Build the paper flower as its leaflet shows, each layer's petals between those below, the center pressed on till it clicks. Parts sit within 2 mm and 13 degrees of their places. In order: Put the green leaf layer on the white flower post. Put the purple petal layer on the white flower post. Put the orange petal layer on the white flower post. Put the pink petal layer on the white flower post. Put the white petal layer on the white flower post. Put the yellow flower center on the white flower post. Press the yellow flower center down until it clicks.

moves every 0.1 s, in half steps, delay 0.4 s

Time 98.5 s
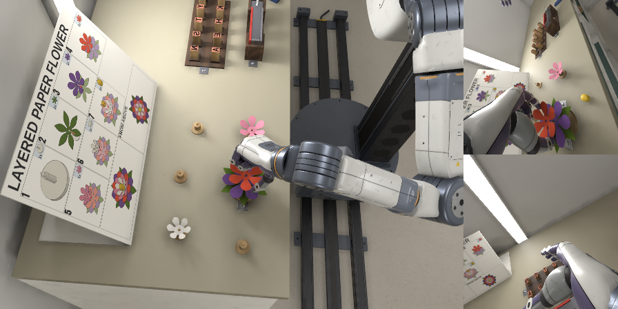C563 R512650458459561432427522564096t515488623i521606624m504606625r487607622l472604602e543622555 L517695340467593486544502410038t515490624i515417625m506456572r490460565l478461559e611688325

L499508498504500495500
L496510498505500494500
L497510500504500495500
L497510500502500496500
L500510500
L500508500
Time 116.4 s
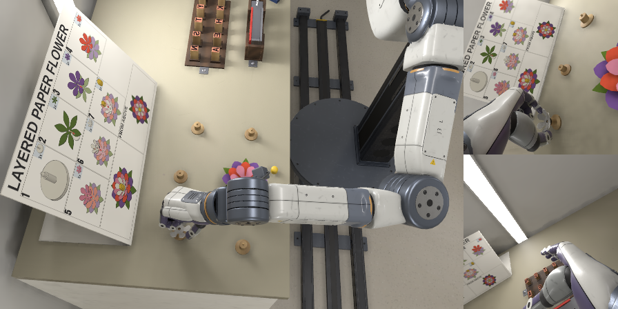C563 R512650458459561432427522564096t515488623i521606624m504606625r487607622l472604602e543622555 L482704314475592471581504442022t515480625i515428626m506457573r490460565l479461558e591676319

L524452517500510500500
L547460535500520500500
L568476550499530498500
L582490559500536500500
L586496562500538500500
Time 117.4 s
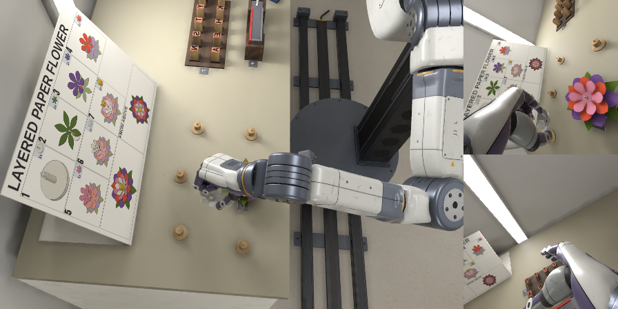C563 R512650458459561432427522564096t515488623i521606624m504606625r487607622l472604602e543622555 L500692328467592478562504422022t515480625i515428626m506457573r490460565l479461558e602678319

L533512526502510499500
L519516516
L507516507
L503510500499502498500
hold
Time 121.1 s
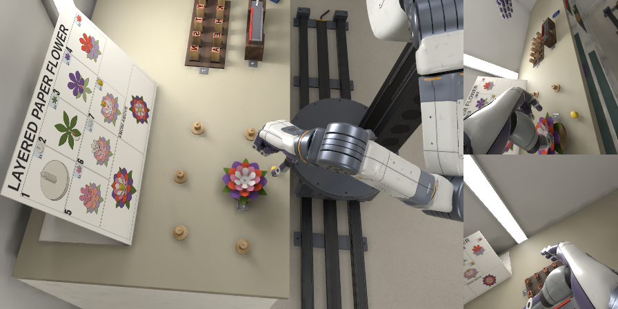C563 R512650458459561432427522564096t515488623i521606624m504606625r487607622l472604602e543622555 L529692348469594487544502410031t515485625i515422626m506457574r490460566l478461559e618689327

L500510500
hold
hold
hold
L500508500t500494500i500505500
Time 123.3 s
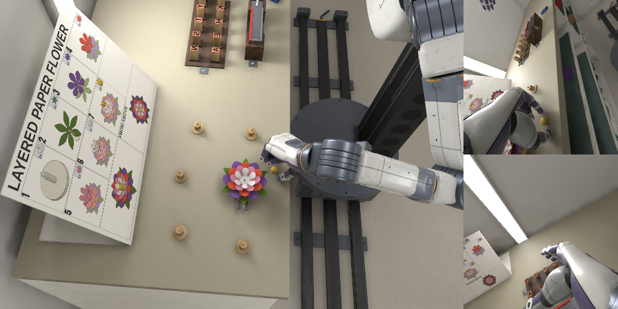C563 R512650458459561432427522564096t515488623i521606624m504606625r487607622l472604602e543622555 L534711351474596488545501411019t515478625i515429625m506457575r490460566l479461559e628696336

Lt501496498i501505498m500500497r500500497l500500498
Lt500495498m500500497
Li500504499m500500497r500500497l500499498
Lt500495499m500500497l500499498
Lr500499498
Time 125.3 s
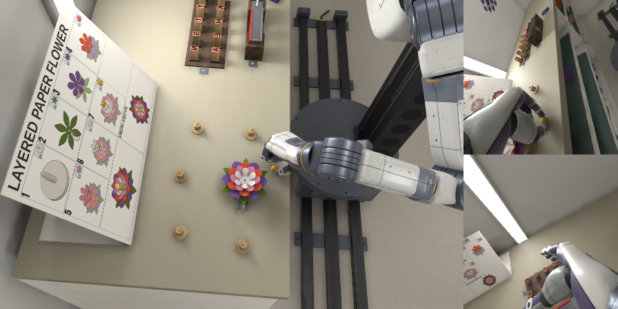C563 R512650458459561432427522564096t515488623i521606624m504606625r487607622l472604602e543622555 L534709351474596488545501411003t515466624i515439625m507456569r490459561l479460556e628696335

L460440475
L444462466
L440486464500498500500
L443500465
L455508471
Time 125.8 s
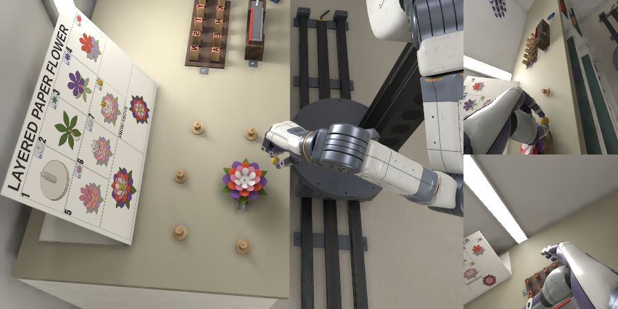C563 R512650458459561432427522564096t515488623i521606624m504606625r487607622l472604602e543622555 L532696350473596488545501411003t515466624i515439625m507456569r490459561l479460556e622691329

L468514479500500500500
L478518486
L488518494
L497514500
hold
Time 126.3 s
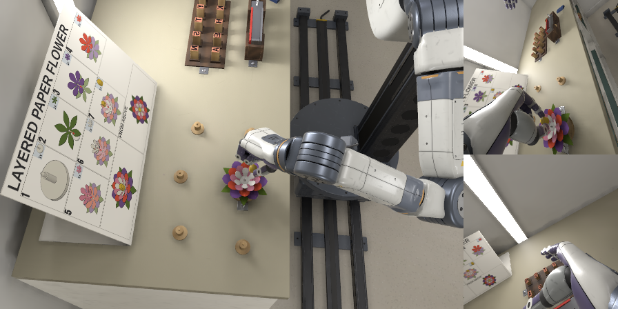C563 R512650458459561432427522564096t515488623i521606624m504606625r487607622l472604602e543622555 L519692342474596488545501411003t515466624i515439625m507456569r490459561l479460556e611683322

hold
hold
hold
L500504500
L500508500
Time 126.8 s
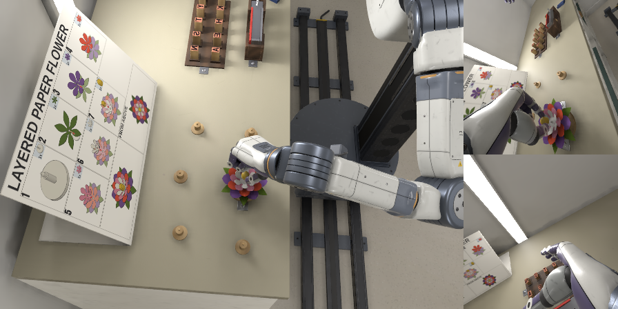C563 R512650458459561432427522564096t515488623i521606624m504606625r487607622l472604602e543622555 L516696341474596488545501411003t515466624i515439625m507456569r490459561l479460556e610683322

L502510499
L500510497
L500508497
L500506500
L501506502
L501506502
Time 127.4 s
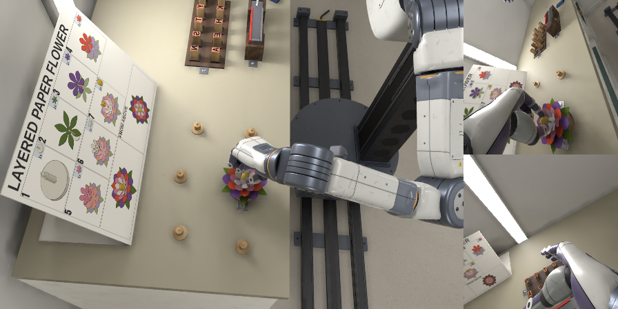C563 R512650458459561432427522564096t515488623i521606624m504606625r487607622l472604602e543622555 L516697340474596488545501411003t515466624i515439625m507456569r490459561l479460556e610684322

L500504500
L498502501
hold
L500500500
hold
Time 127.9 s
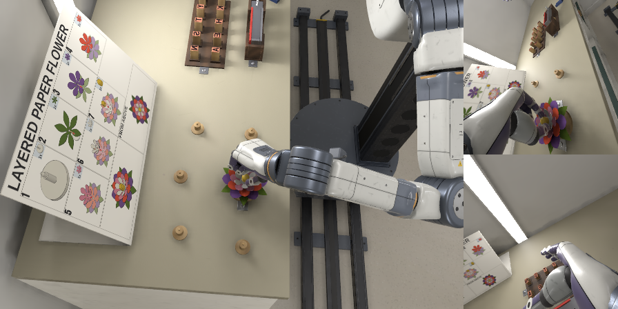C563 R512650458459561432427522564096t515488623i521606624m504606625r487607622l472604602e543622555 L517699340474596488545501411003t515466624i515439625m507456569r490459561l479460556e611684323

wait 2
L500498500
L500494500
L500490500
L500490500
L500492500
hold
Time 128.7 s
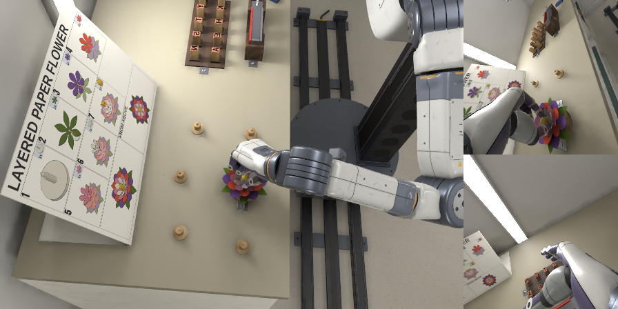C563 R512650458459561432427522564096t515488623i521606624m504606625r487607622l472604602e543622555 L516699340474596488545501411003t515466624i515439625m507456569r490459561l479460556e611684323

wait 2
L500502500
L500504500
Lt501496499i501505498m500500499l500500499
L498504501
L498504501
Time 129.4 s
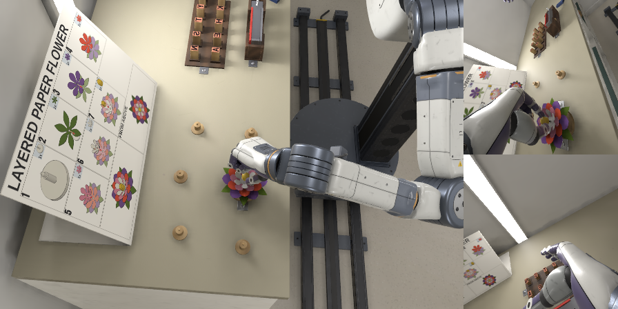C563 R512650458459561432427522564096t515488623i521606624m504606625r487607622l472604602e543622555 L516697340474596488545501411003t515466624i515439625m507456569r490459561l479460556e610684322

L500504500
L500506500
L500506500
hold
L500502500
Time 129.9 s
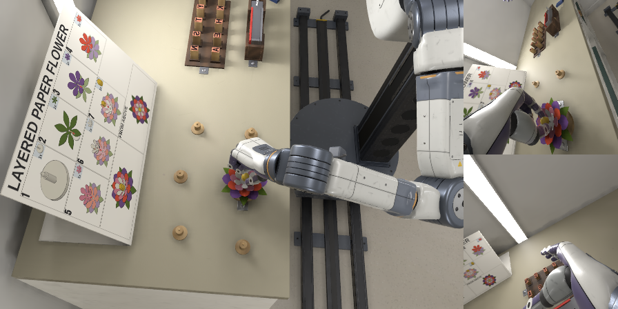C563 R512650458459561432427522564096t515488623i521606624m504606625r487607622l472604602e543622555 L516698340474596488545501411003t515466624i516440625m507456568r490459561l478460555e610684322

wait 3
L500498500
L500494500
L500490500
L500490500
L500494500
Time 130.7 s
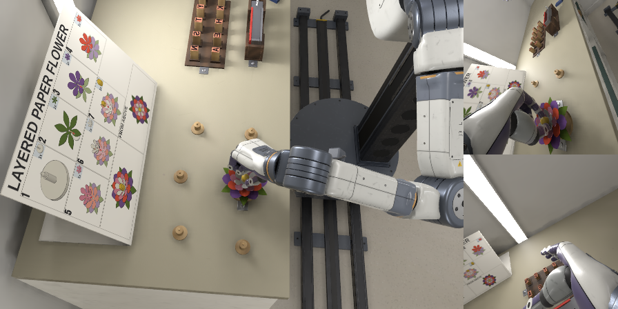C563 R512650458459561432427522564096t515488623i521606624m504606625r487607622l472604602e543622555 L516699340474596488545501411003t515466624i516440625m507456568r490459561l478460555e611684323

hold
hold
hold
hold
L500502500
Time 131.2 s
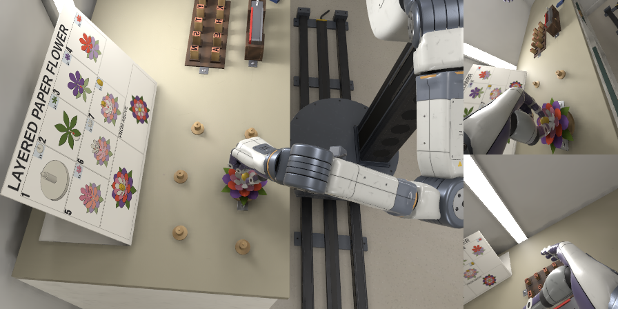C563 R512650458459561432427522564096t515488623i521606624m504606625r487607622l472604602e543622555 L516697340474596488545501411003t515466624i516440625m507456568r490459561l478460555e610684322

L500504500
hold
L500504500
L500506500
L500506500
L500506500
hold
L500504500
hold
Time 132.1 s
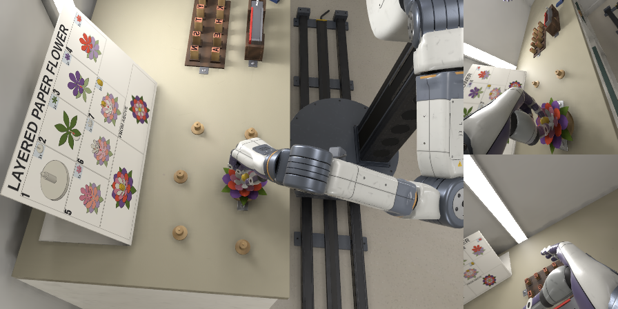C563 R512650458459561432427522564096t515488623i521606624m504606625r487607622l472604602e543622555 L516698340474596488545501411003t515466624i516440625m507456568r490459561l478460555e610684323

hold
hold
L500498500t500497499i500503499
Lt500499500i500501500
L500496500t500501500i500499500
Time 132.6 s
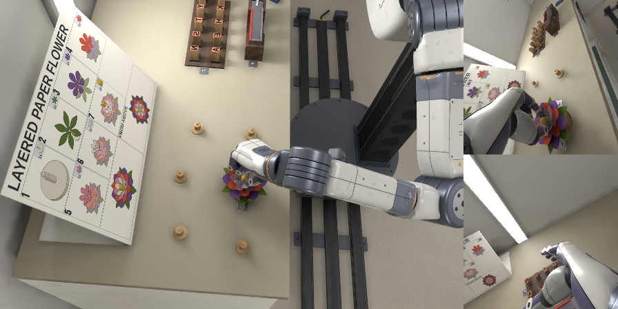C563 R512650458459561432427522564096t515488623i521606624m504606625r487607622l472604602e543622555 L516699340474596488545501411003t515466624i516440625m507456568r490459561l478460555e611685323

Lt500503500i500497500
L500496500t500503500i500497500
L500496500
L500494500t500503500m500500502r500500502l500500502
L500492500i499499500r500501503l501501502
L499488498502502496500i499498500m500500502l501501503
L498482497504500492500m500500502r500500502l500500502
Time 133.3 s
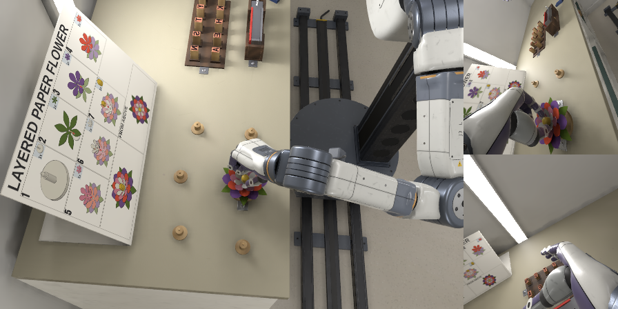C563 R512650458459561432427522564096t515488623i521606624m504606625r487607622l472604602e543622555 L516698340474596488545501411007t515469624i516437625m507456568r490459561l478460555e611684323

L495476496505500487500m500500502r500500502l500500502
L495474496506500484500m499500502
L495476496503500488500m499500502
L496484498503500493500m500500502
L500490500
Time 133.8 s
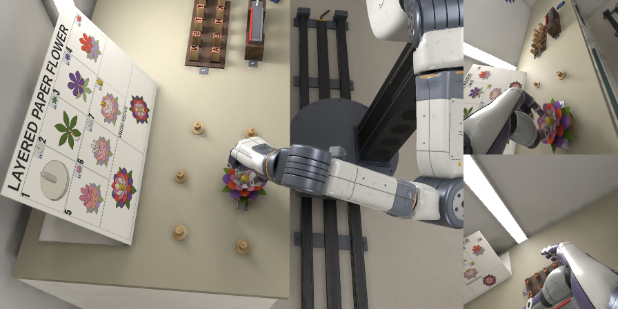C563 R512650458459561432427522564096t515488623i521606624m504606625r487607622l472604602e543622555 L516696340476597489545501411011t515472624i515434625m507457571r491460564l479461558e609682321

hold
L500500500
hold
hold
Lt504498500i500496501m500500502
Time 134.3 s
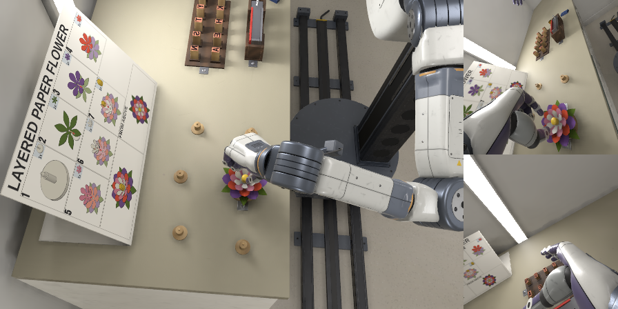C563 R512650458459561432427522564096t515488623i521606624m504606625r487607622l472604602e543622555 L516691340484598492545500411012t515472624i515434625m506457574r491460565l479461559e604676318

Lt527487498i499479501m499500514r500502505l500500502
Lt546468485i501452492m497472545r498492534l500501513
Lt545451469i505439478m495419543r493450554l492479540
Lt520444458i510452476m497400513r493405531l483435536
Lt493453463i509475482m501427485r494407494l481423512
Lt490476480i507488489m503470483l487444487
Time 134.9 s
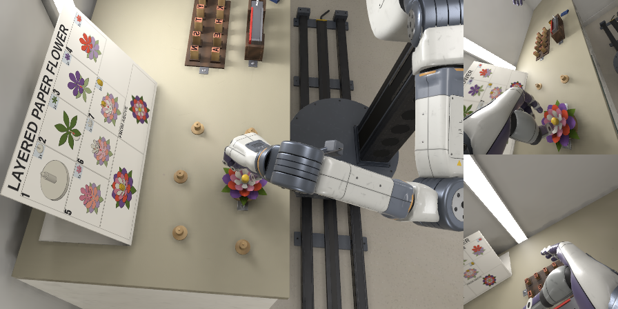C563 R512650458459561432427522564096t515488623i521606624m504606625r487607622l472604602e543622555 L516691340484598492545500411012t533465624i514419627m506457585r491462570l479461561e604676318

Lt494494497i502498499m502494495
Lt500509508i495520517m500521513r501506504l498496496
Lt493522513i491555529m499569514r502545521l501517509
Lt482534511i493582521m501595480r506588503l511559510
Lt469541500i497565507m502573453r507586463l518575479
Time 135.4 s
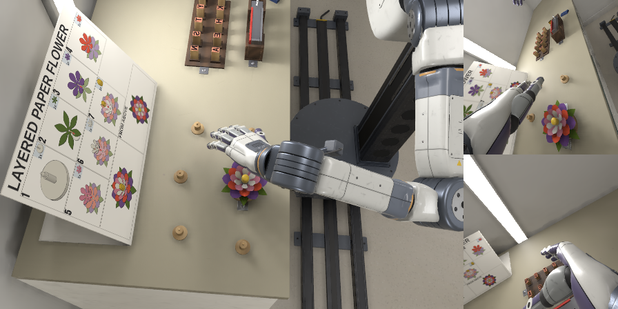C563 R512650458459561432427522564096t515488623i521606624m504606625r487607622l472604602e543622555 L516691340484598492545500411028t561399575i526359599m504353608r482358601l459384592e604676318

Lt470536493m502530457r505551450l515554460
Lt480522493i500510498l509518464
Lt491509496m501501494
Lt497503498i500502500r500500494l501500495
L500504500t499502499i501505499
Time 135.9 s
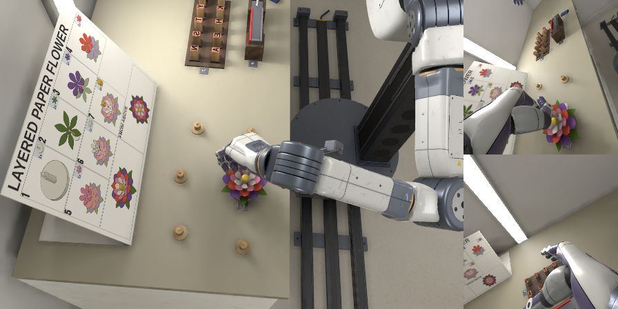C563 R512650458459561432427522564096t515488623i521606624m504606625r487607622l472604602e543622555 L516691340484598492545500411000t536440587i516443627m505455586r489455589l472455585e604676318

L501512502t499501499
L503518500
L503522500
L500520500
L498518501
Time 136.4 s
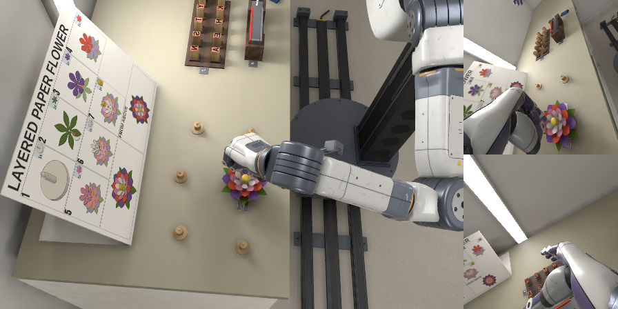C563 R512650458459561432427522564096t515488623i521606624m504606625r487607622l472604602e543622555 L516691340484598492545500411000t521456581i517450625m507457575r490460566l478462560e604676318

L500512500
L502508499
L502504499
L500506497
L500508497
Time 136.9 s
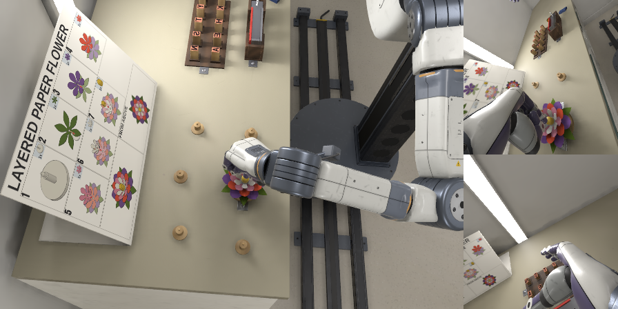C563 R512650458459561432427522564096t515488623i521606624m504606625r487607622l472604602e543622555 L516696340484598492545500411000t521456580i518453624m507457575r490460566l478462559e606678319

L500510497
L502510496i499498501
hold
L499510496i499498501
hold
